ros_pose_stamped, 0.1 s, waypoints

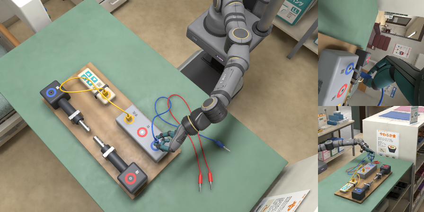R 696 218 135, 40 -72 -56, 87 50 -2, 4, tips 14 27 104, 13 51 105, 6 38 54. Base. Camera 872 382 996, -29 -27 -92, -70 71 1
pose: {position: {x: 0.6960, y: 0.2179, z: 0.1345}, orientation: {x: 0.439, y: 0.767, z: -0.241, w: 0.402}}
gripper: {position: 0.0042}
thumb: {thumb_x: 0.0139, thumb_y: 0.0275, thumb_z: 0.1038}
index: {index_x: 0.0131, index_y: 0.0507, index_z: 0.1051}
middle: {middle_x: 0.0057, middle_y: 0.0379, middle_z: 0.0537}
base: {forward: 0.0000, left: 0.0000, turn_left: 0.000}

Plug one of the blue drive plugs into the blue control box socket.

pose: {position: {x: 0.6963, y: 0.2176, z: 0.1323}, orientation: {x: 0.430, y: 0.760, z: -0.258, w: 0.413}}
gripper: {position: 0.0000}
thumb: {thumb_x: 0.0139, thumb_y: 0.0332, thumb_z: 0.1021}
index: {index_x: 0.0141, index_y: 0.0452, index_z: 0.1031}
middle: {middle_x: 0.0057, middle_y: 0.0380, middle_z: 0.0538}
base: {forward: 0.0007, left: 0.0006, turn_left: 0.000}
